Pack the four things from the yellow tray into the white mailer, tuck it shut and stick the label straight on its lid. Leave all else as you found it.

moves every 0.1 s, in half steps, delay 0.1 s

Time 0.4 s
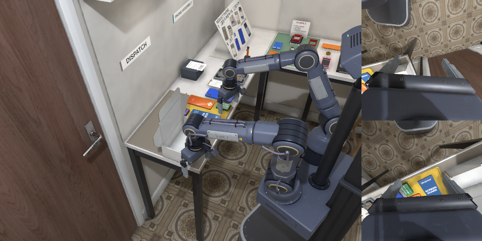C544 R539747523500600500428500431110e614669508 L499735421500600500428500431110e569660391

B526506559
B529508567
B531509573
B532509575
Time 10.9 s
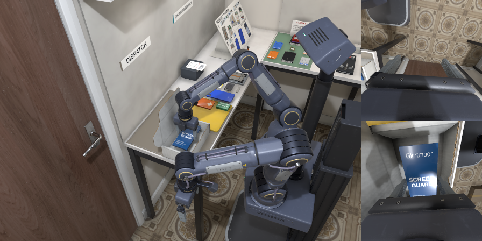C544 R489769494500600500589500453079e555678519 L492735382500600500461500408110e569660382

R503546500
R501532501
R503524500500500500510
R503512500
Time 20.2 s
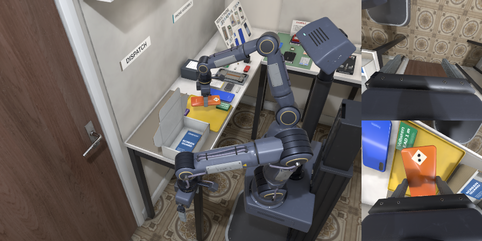C544 R516756548500600500509500400074e586666533 L492735382500600500461500408110e569660382

R502468435499460501500
R497474435500460500500
R490480433500460500500
R483484429500460500500
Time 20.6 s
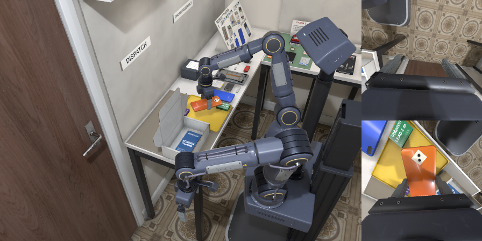C544 R515751534500600500537500407074e588664531 L492735382500600500461500408110e569660382

R474490426500460500500
R466496422500460500500
R457504422500460500500
R450510420500460500500
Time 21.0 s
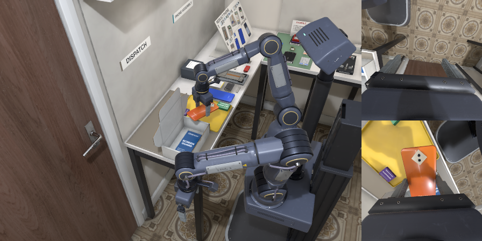C544 R508750518500600500562500422074e581665528 L492735382500600500461500408110e569660382

R445518420499460501500
R441522419499460501500
R440526422499462501500
R444526432500466500500e433530464
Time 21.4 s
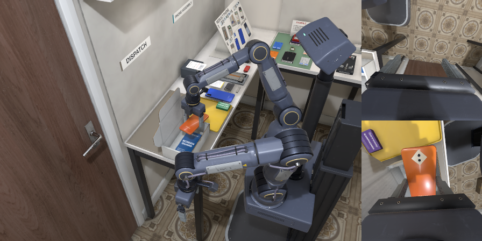C544 R496755502500600500582500442074e567670523 L492735382500600500461500408110e569660382

R459522450500476500500
R476514468499484501500
R489506485499492501500
hold
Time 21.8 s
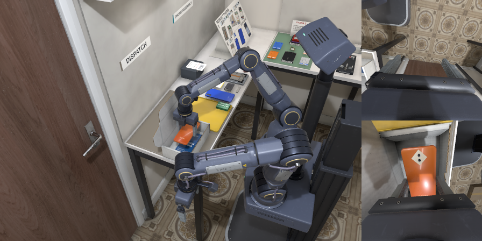C544 R489758494500600500589500454074e559674518 L492735382500600500461500408110e569660382

hold
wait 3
R503520500
R503544500500502500500
R503562503
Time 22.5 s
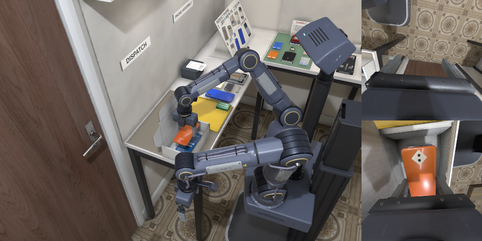C544 R489761494500600500588500453074e558675518 L492735382500600500461500408110e569660382

R501560501
R503554500
R503542500
R501530501
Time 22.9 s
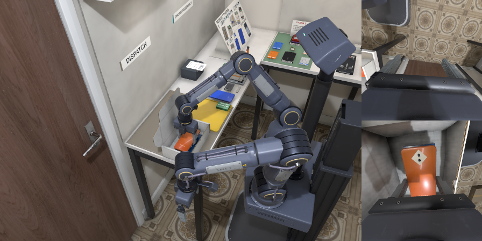C544 R489774494501600500588499453074e554679518 L492735382500600500461500408110e569660382

R501520501501500501510
R503510500
hold
hold
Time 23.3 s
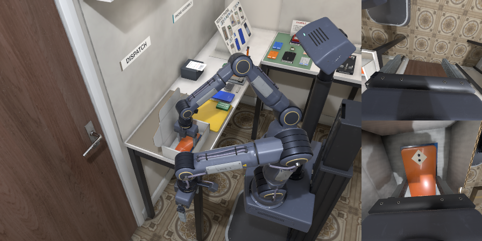C544 R489778494500600500588500453076e553680518 L492735382500600500461500408110e569660382

hold
R501498501
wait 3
R503482500
R504462502500502500500
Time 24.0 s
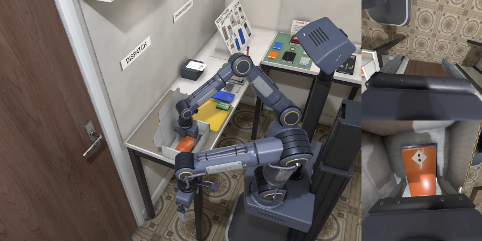C544 R489777494500600500588500453084e553679518 L492735382500600500461500408110e569660382

R507442507500514500500
R511436515500526500500
R522436532500534500500
R534442548500538500500
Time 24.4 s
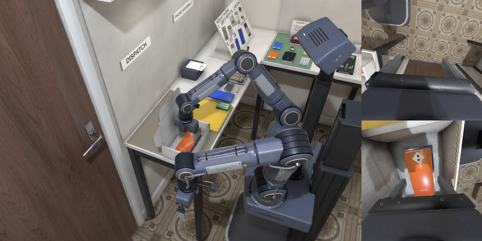C544 R491766496500600500582500442084e560674519 L492735382500600500461500408110e569660382

R542452565500538500500
R545460578500538500500
R546470591500538500500
R546476596500538500482
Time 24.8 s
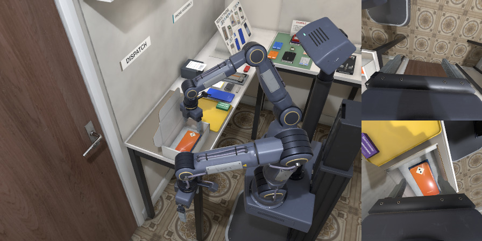C544 R499757510500600500563500422084e572668524 L492735382500600500461500408110e569660382

R545482601500536500500
R542486601500536500500
R536490603500536500500
R529494601500538500500
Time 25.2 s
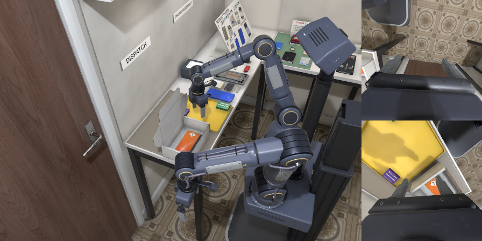C544 R507753531500600500540500408066e581666530 L492735382500600500461500408110e569660382

R522498597500538500500
R517502591500538500500
R507506584501536499500
R497508576501538499500
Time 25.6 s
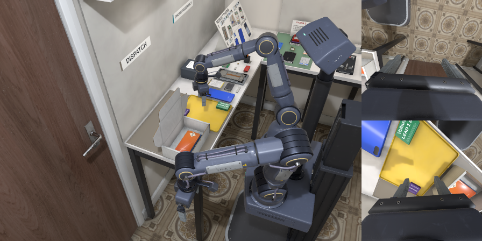C544 R511753548500600499517500402066e583666533 L492735382500600500461500408110e569660382

R486512565500538500500
R478516550500536500500
R465522533501536501500
R450526517501538501500
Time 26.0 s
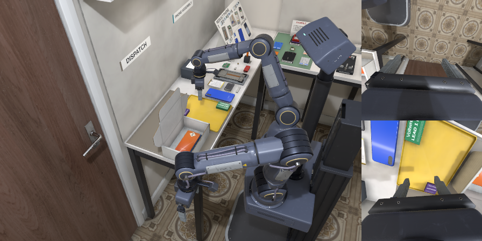C544 R508756563500600500487500401066e575672537 L492735382500600500461500408110e569660382

R435532492500536500500
R425536472500532500500
R427534456501526501500
R437528453501518501500
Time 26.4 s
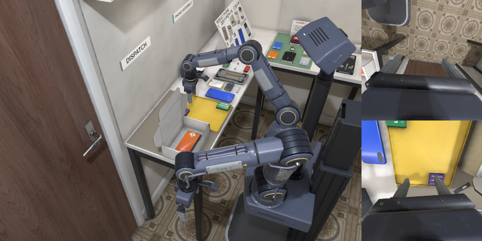C544 R493764561500600500463500407066e561679534 L492735382500600500461500408110e569660382

R458520460500512500500
R473512474500506500500
R489504488
hold
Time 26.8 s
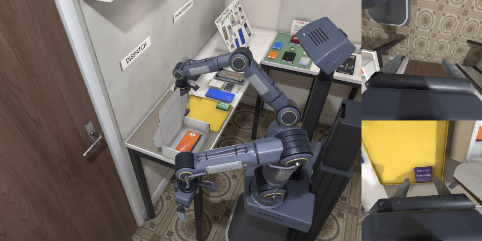C544 R485767553501600500456500410066e555683531 L492735382500600500461500408110e569660382

hold
hold
hold
R500518500500502500500
R500538500
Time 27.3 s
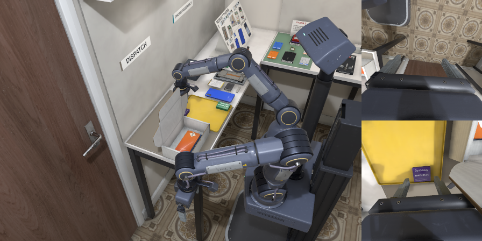C544 R485768553500600500456500410066e555683532 L492735382500600500461500408110e569660382

R503544500500502500500
R503540500
R503530500
R503524500
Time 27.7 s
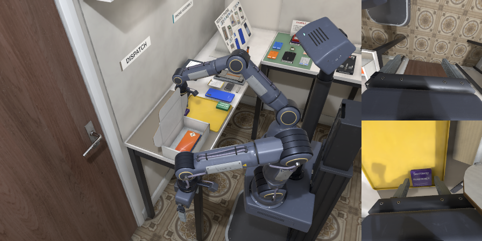C544 R484776553500600500455500411066e552686532 L492735382500600500461500408110e569660382

R503512500
hold
hold
R501498501500500500497
hold
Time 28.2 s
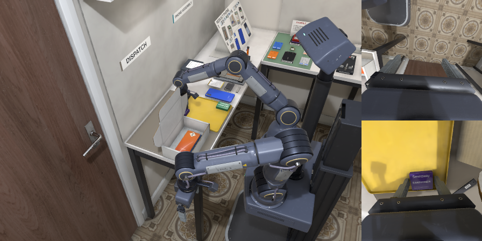C544 R484779553500600500455500411066e552687532 L492735382500600500461500408110e569660382

hold
hold
R501498499500500500497
hold
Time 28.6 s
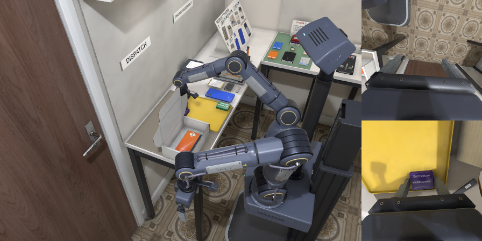C544 R484779553501600500455500411060e552687532 L492735382500600500461500408110e569660382

R503498500500500503497
hold
R503498500500500500497
hold
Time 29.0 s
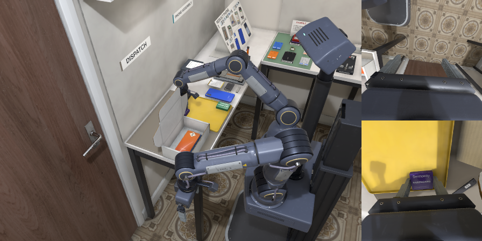C544 R485779553500600500455500411056e552686533 L492735382500600500461500408110e569660382

R501500499500500500497
hold
R503500500500500500497
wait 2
R501482501
R501460501500500500497
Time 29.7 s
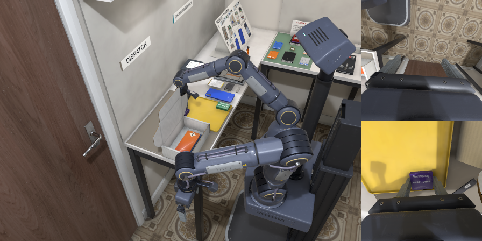C544 R485779553500600500455500411055e553686532 L492735382500600500461500408110e569660382

R503432500
R507412502
R517398503
R528398507
